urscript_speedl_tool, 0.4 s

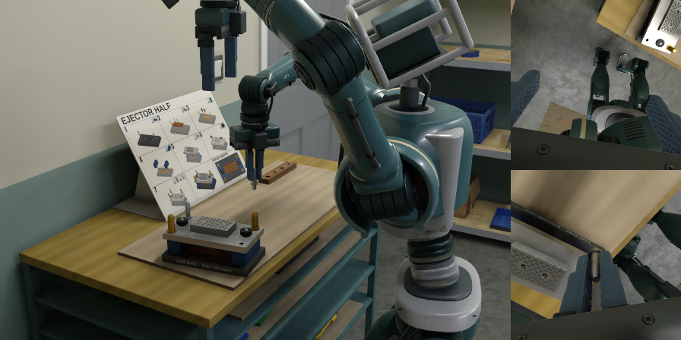R -4 519 1418, -1 100 0, 94 1 35, 10. L -63 217 1094, 0 100 0, 27 0 96, 110. Base. Camera 713, 0 34 94, 100 0 0

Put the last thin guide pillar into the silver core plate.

speedl(in_tool([-0.190, -0.115, 0.044, 0.00, 0.00, -0.20]), a=5) # right
rq_move(254) # right
speedl(in_tool([0.000, 0.000, 0.000, 0.00, 0.00, 0.00]), a=5) # left
rq_move(0) # left
set_base([0.000, 0.000, 0.000])
